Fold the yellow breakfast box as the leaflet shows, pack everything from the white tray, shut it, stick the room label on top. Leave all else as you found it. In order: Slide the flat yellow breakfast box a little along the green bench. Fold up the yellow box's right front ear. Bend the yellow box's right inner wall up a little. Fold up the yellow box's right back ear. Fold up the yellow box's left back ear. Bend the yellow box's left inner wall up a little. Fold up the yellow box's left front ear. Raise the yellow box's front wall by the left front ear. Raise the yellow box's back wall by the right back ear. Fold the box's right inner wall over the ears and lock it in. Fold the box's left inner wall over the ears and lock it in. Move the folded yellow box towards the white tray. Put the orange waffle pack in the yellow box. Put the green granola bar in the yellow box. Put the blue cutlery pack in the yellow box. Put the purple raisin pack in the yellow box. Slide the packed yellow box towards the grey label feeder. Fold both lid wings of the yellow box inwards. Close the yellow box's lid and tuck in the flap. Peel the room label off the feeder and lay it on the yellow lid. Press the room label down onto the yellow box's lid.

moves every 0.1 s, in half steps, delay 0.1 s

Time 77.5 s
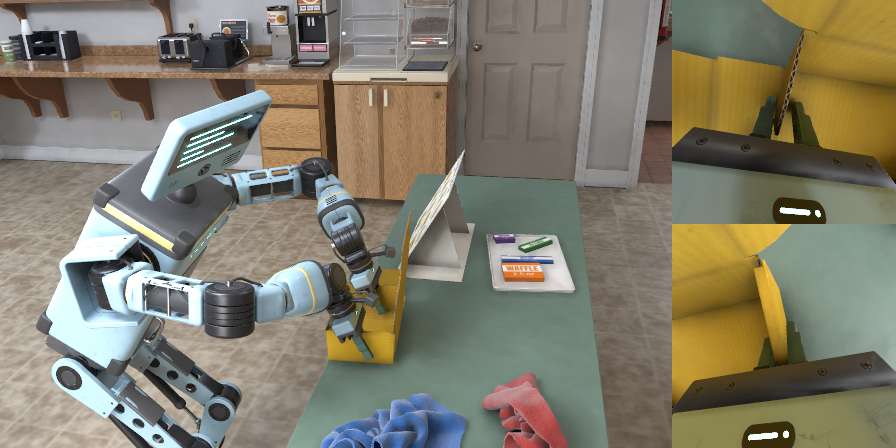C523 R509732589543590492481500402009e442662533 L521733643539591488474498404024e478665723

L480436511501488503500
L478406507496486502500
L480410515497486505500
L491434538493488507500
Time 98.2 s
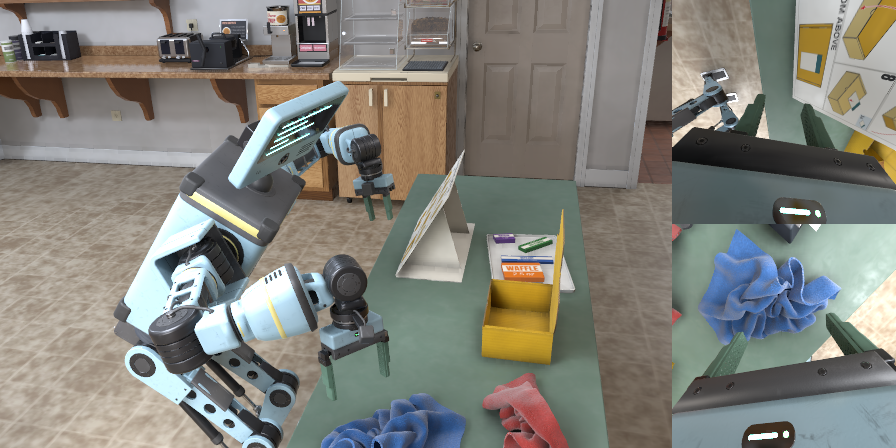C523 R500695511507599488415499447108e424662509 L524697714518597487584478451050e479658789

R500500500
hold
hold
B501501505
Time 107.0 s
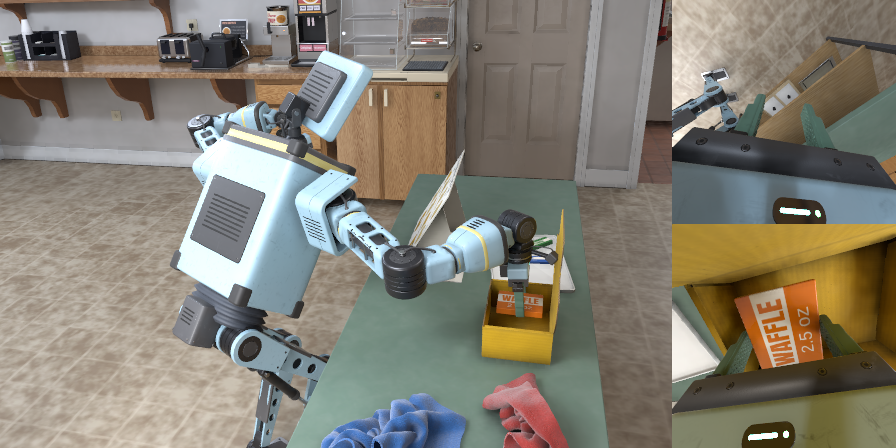C523 R606723622511599496472500404089e531678593 L462697826521598506590478537050e375658836

R500562500501500498511e494506498
R500534500
hold
R500502500
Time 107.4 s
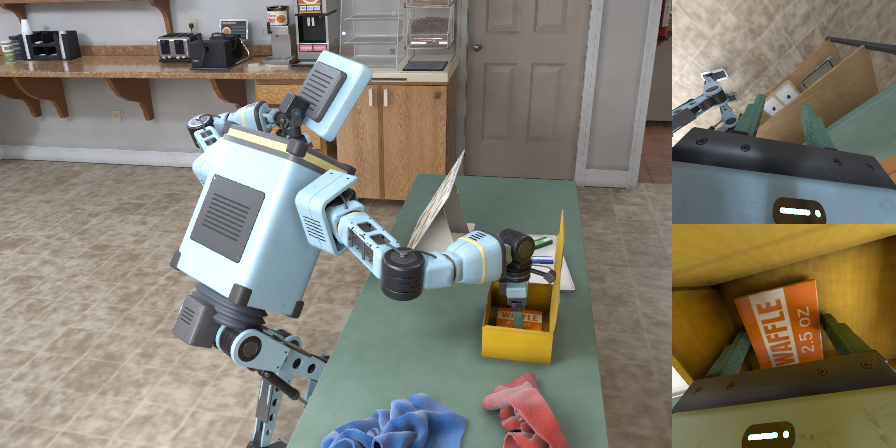C523 R606734622512599497472500404100e530679593 L462697826521597506590478537050e375657836

hold
R500502500500500500500
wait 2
R500456500
R499410502e506492502
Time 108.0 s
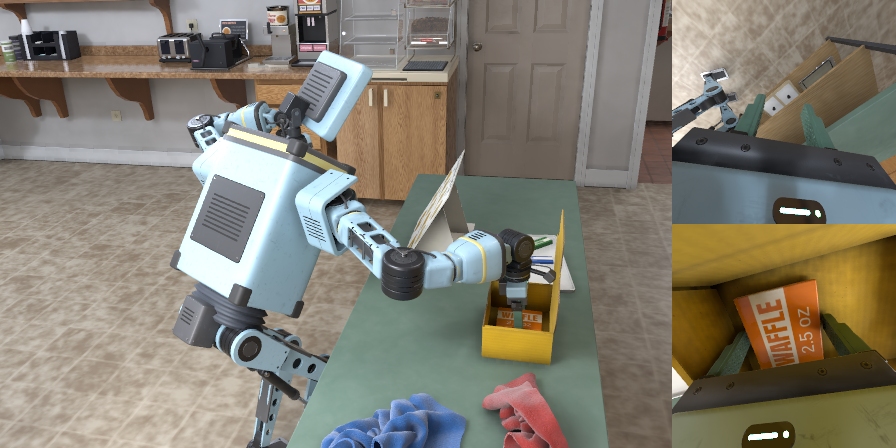C523 R606733622511599496472500404100e530678593 L462697826521598506590478537050e375657836

R493394507e508496503
R490404515500496500496e509498504
R489428538501492498500
R490452564502488497496
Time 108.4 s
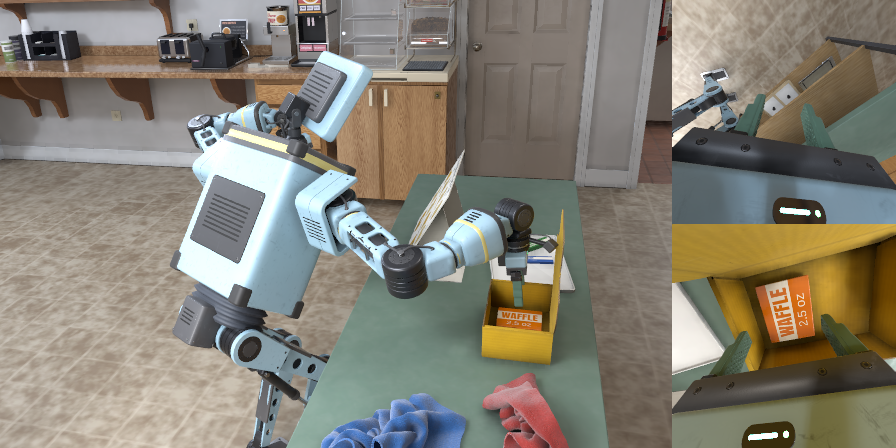C523 R605712624513599497473500404096e531677593 L462697826521597506590478537050e375658836

R495476589503484495500
R501490605502480494496
R508498609502478494500
R515498609505478493496
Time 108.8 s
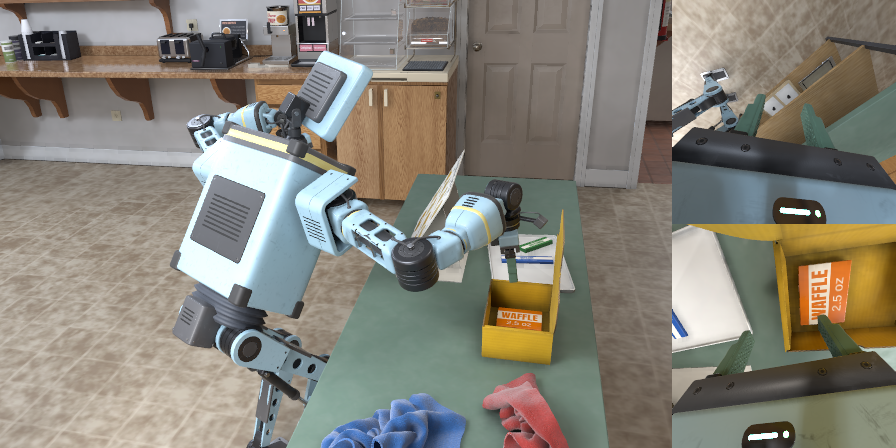C523 R604707644517599500486503401088e537675596 L462697826521597506590478537050e375658836

R522498607504478491500
R529498607504478491496
R536500604504476491500
R539502602502478489496
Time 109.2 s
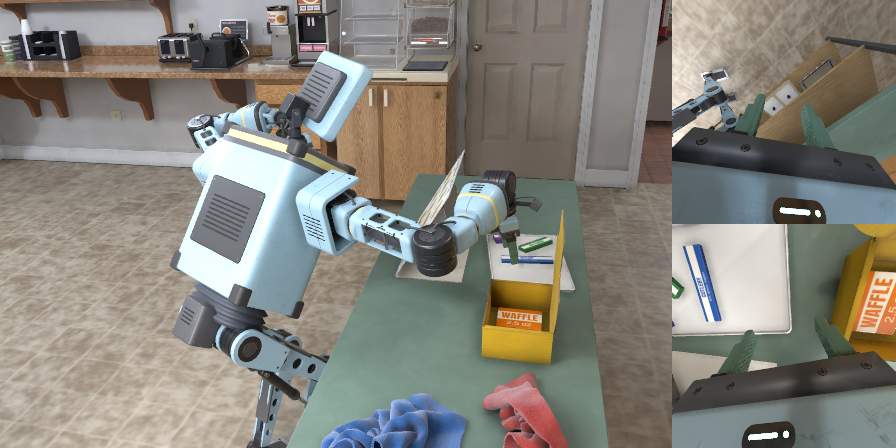C523 R610707668522597506503506400080e549670604 L462697826521598506590478537050e375658836

R545504601501478488500
R552506598501478488496
R554508595501480488500e550480568 Le501500498
R555510593501480488496e545478572
